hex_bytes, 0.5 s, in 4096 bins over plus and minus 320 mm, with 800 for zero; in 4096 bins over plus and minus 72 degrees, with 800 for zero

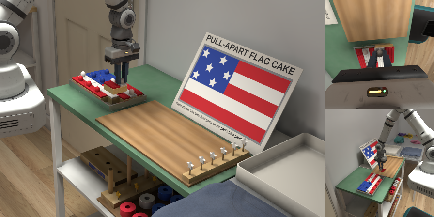R -112 685 1579, 0 100 -1, -78 -1 -63, 17. Base. Camera 803, 2 45 89, 100 -5 0

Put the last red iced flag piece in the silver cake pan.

79780384D800800800FFF800800800
